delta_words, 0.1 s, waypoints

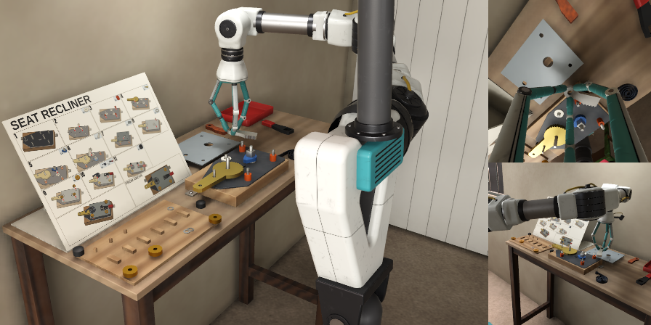R -28 623 1484, -1 100 1, 95 1 -32, 18, tips 0 -13 198, 13 8 199, -15 10 200. Base. Camera 708, 0 44 90, 100 -1 0

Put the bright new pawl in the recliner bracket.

R left 9 up 15 near 72 tipnear 1 cw 23 close 14t500518494i475487489m527483488 B500500500
